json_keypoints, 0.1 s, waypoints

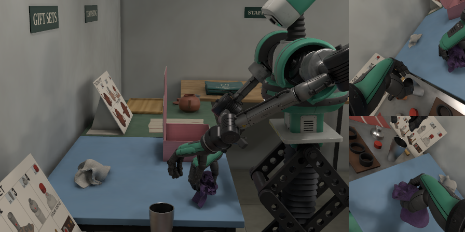R 321 153 53, -2 -1 -100, 91 41 -2, 23, tips 15 27 125, 21 64 125, 4 65 125, -13 60 122, -28 62 109. L 384 327 160, 16 -11 -98, -81 55 -20, 37, tips 15 -21 124, 21 -73 125, 4 -73 125, -13 -74 122, -27 -75 109. Base. Camera 408 1597 644, 1 -97 -23, -100 -2 2
{"right": {"points": [323.0, 154.2, 172.7, 301.7, 144.7, 53.1, 340.6, 162.1, 52.4], "thumb": [15.3, 27.2, 124.6], "index": [21.2, 64.4, 125.4], "middle": [4.0, 65.3, 124.8], "ring": [-12.8, 60.1, 121.8], "little": [-27.7, 61.6, 109.2]}, "left": {"points": [364.8, 340.5, 277.2, 361.3, 342.6, 153.9, 407.2, 311.0, 165.2], "thumb": [14.8, -21.3, 124.0], "index": [20.8, -73.1, 125.1], "middle": [3.8, -73.3, 125.1], "ring": [-12.7, -73.5, 121.5], "little": [-27.4, -75.3, 109.3]}, "base": [0.0, 0.0, 0.000]}

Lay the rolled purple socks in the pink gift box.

{"right": {"points": [329.2, 115.4, 217.6, 308.9, 106.2, 98.1, 345.2, 122.4, 97.3], "thumb": [15.2, 30.0, 124.0], "index": [21.2, 62.2, 124.7], "middle": [4.0, 64.1, 123.9], "ring": [-12.7, 59.3, 121.6], "little": [-28.0, 61.6, 109.1]}, "left": {"points": [365.1, 339.0, 277.0, 361.2, 341.7, 153.7, 407.5, 310.7, 164.7], "thumb": [14.9, -21.6, 124.0], "little": [-27.7, -75.6, 109.3]}, "base": [-0.4, -0.5, 0.000]}
